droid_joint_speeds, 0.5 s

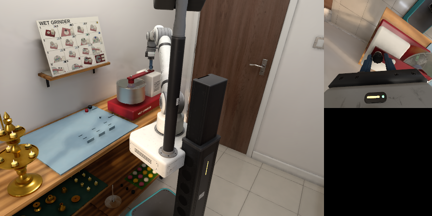R joints 32 42 64 0 73 102, 621 -355 1069, 0 -1 -100, -72 69 0, 36. Torso joints 522. Base. Camera -656 809 1611, 62 -64 -46, -69 -72 6

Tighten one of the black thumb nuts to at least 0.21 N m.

[0.00, 0.00, 0.00, 0.00, 0.00, -2.07, 0.67, 0.000, 0.000, 0.000, 0.000]
